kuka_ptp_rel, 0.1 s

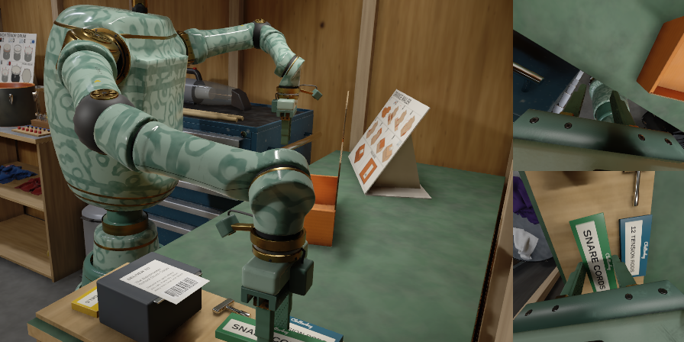R joints 72 59 -67 48 109 -98 -148, 514 -584 63, 1 -1 -100, 24 97 0, 48. L joints 115 49 -118 120 118 -86 93, 418 219 147, 0 0 -100, 1 -100 0, 44. Torso joints 326. Base. Camera 581 -1103 450, -18 94 -29, 98 19 3

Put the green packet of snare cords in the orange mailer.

R: PTP_REL {A1 3.76, A2 1.22, A3 -3.04, A4 1.91, A5 2.87, A6 -2.62, A7 2.93}
R: GRIP(38.1)
L: PTP_REL {A1 0.15, A2 0.01, A3 0.03, A4 0.04, A5 0.15, A6 -0.09, A7 0.04}
SET_torso({t1 -0.8})
